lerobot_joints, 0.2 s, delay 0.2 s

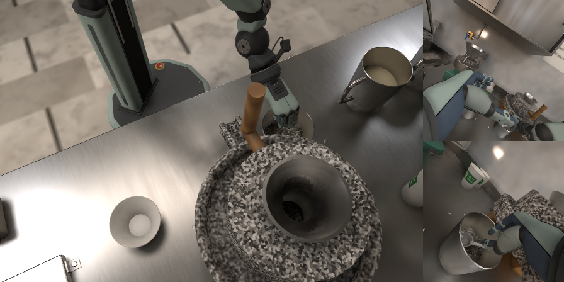R joints 123 16 17 104 46 27 30, 573 -324 108, 21 -12 -97, 74 -63 24, 6, tips 13 26 104, 13 53 105, 5 37 63, -9 34 55. L joints 138 38 22 98 -41 -14 27, 556 73 417, -16 -98 -12, -99 16 0, 81, tips 13 10 103, 18 -89 104, 3 -89 105, -11 -90 102. Torso joints 755. Camera 535 -717 768, -15 40 -91, 94 33 -1
{"right_j1.pos": 123.2, "right_j2.pos": 16.4, "right_j3.pos": 16.7, "right_j4.pos": 103.7, "right_j5.pos": 46.0, "right_j6.pos": 27.3, "right_j7.pos": 30.2, "right_grip.pos": 7, "right_thumb_x.pos": 12.9, "right_thumb_y.pos": 26.1, "right_thumb_z.pos": 104.1, "right_index_x.pos": 12.8, "right_index_y.pos": 52.5, "right_index_z.pos": 105.1, "right_middle_x.pos": 5.3, "right_middle_y.pos": 36.7, "right_middle_z.pos": 62.7, "right_ring_x.pos": -8.6, "right_ring_y.pos": 33.9, "right_ring_z.pos": 55.2, "left_j1.pos": 137.8, "left_j2.pos": 37.6, "left_j3.pos": 22.0, "left_j4.pos": 97.7, "left_j5.pos": -40.8, "left_j6.pos": -14.5, "left_j7.pos": 26.7, "left_grip.pos": 100, "left_thumb_x.pos": 12.6, "left_thumb_y.pos": 10.3, "left_thumb_z.pos": 103.3, "left_index_x.pos": 17.8, "left_index_y.pos": -89.0, "left_index_z.pos": 104.3, "left_middle_x.pos": 3.3, "left_middle_y.pos": -89.5, "left_middle_z.pos": 105.3, "left_ring_x.pos": -10.6, "left_ring_y.pos": -90.1, "left_ring_z.pos": 102.1, "t1.pos": 754.8}

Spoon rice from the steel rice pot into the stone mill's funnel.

{"right_j1.pos": 116.6, "right_j2.pos": 14.0, "right_j3.pos": 15.7, "right_j4.pos": 96.8, "right_j5.pos": 46.9, "right_j6.pos": 25.2, "right_j7.pos": 23.8, "right_grip.pos": 7, "right_thumb_x.pos": 12.8, "right_thumb_y.pos": 26.0, "right_thumb_z.pos": 104.1, "right_index_x.pos": 12.6, "right_index_y.pos": 53.0, "right_index_z.pos": 105.2, "right_middle_x.pos": 5.3, "right_middle_y.pos": 36.6, "right_middle_z.pos": 62.7, "right_ring_x.pos": -8.6, "right_ring_y.pos": 34.2, "right_ring_z.pos": 55.8, "left_j1.pos": 137.8, "left_j2.pos": 37.6, "left_j3.pos": 21.9, "left_j4.pos": 97.8, "left_j5.pos": -40.8, "left_j6.pos": -14.4, "left_j7.pos": 26.7, "left_grip.pos": 100, "left_thumb_x.pos": 12.6, "left_thumb_y.pos": 10.3, "left_thumb_z.pos": 103.3, "left_index_x.pos": 17.8, "left_index_y.pos": -89.0, "left_index_z.pos": 104.3, "left_middle_x.pos": 3.3, "left_middle_y.pos": -89.5, "left_middle_z.pos": 105.3, "left_ring_x.pos": -10.6, "left_ring_y.pos": -90.1, "left_ring_z.pos": 102.1, "t1.pos": 755.0}
